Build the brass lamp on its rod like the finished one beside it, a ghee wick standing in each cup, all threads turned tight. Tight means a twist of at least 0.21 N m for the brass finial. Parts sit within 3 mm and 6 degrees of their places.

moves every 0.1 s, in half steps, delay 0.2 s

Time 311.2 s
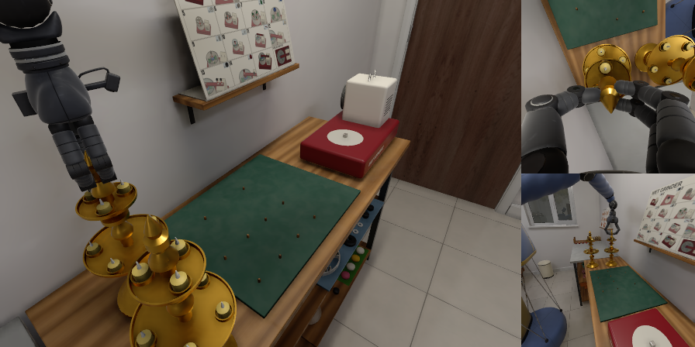C535 R432565350503600498550497413018t500478658i515518659m485519660e535469377

R499498494500594500500e499514509
R499496494498594499500e499516509
R499498494498592499500e498512506
R499498494500592500500
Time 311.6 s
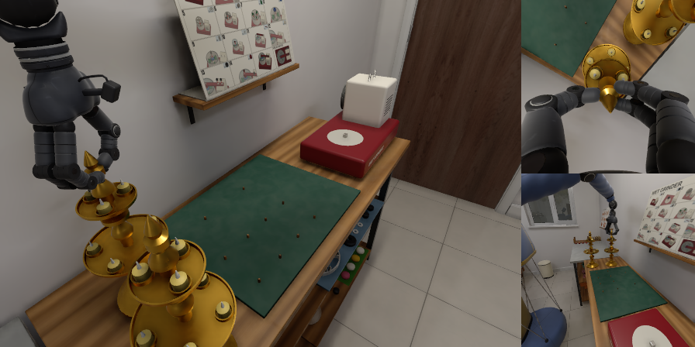C535 R433565350501600497481497402018t500478658i515517659m485519660e536470380

R499496494500592500500e498512506
R499496494500594500500e497504501
R499498494501594498500e498504499
R499498494498594499500e496508499
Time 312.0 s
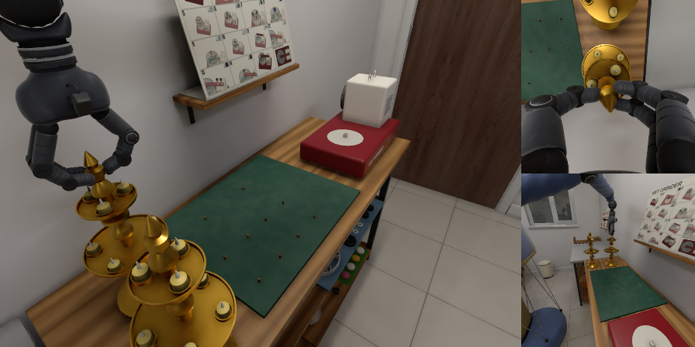C535 R433565350498600497422497437018t500478658i515517659m485518660e538472382

R499496494500592500500e496508499
R499496494500592500500e494508498
R499498494500594500500e493502496
R499498494500594500500e493498493
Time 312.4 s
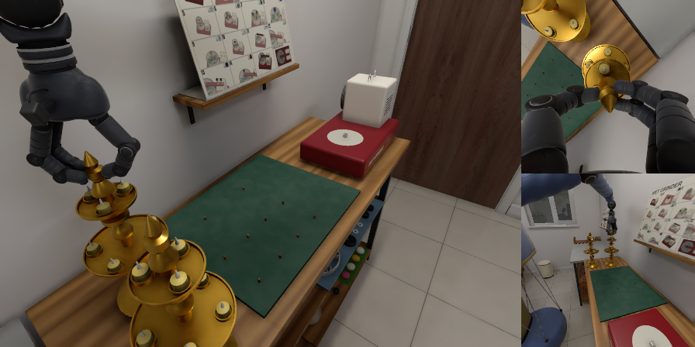C535 R433566349497600499401497512018t500477658i515517659m485518660e538473383

R499496494500592500500e492498490
R499496494500580500500e492498490
R501498496500546500500
hold
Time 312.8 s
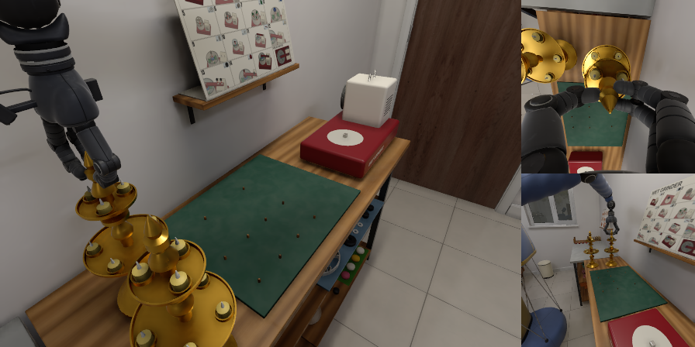C535 R432566349497600501426497567018t500478658i515517659m485519660e538472382

hold
Rt500506498i500495497m500496499
Rt500503499i500498499m500498500
Rt500499500i500501500m500501500
Rt500498500i500502500m500502500
Rt500497500i500503500m500503500
Rt500496500i500504500m500504500
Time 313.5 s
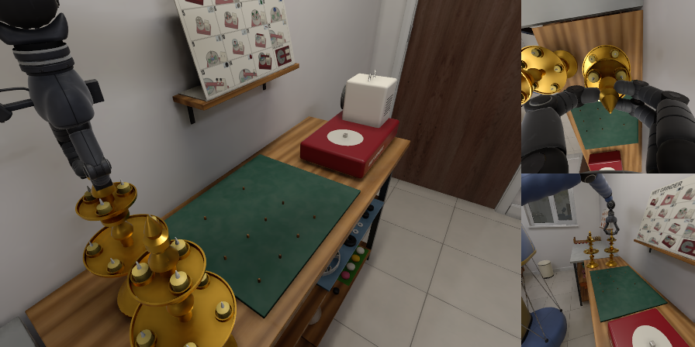C535 R432566349497600502435497576020t500477658i515518660m485520660e537472382

hold
Rt500499500i500503500m500503500
Ri500503500
hold
